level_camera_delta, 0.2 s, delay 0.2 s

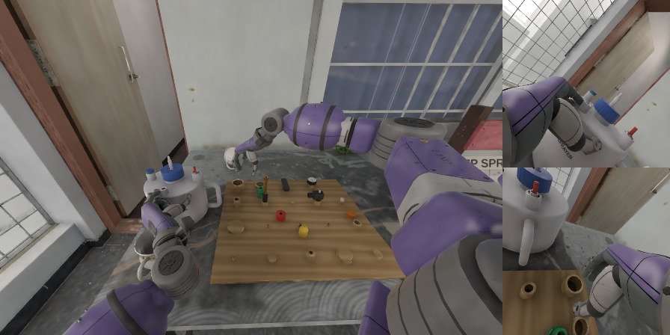R -20 333 542, 1 100 0, -82 1 58, 48, tips 15 15 124, 24 78 126, 6 79 125, -10 40 66. L -216 311 375, 8 13 99, 98 19 -10, 40, tips 16 -10 125, 16 -87 125, 6 -44 71, -10 -40 64. Base. Head -48 31. Camera 443, 0 51 86, 100 0 0

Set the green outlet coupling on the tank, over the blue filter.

R546527479499470500501t500500500i500500500m500500500r500500499 L500501500500500500497t500499500i499503500m500500500r500500500 B500500500 E500500
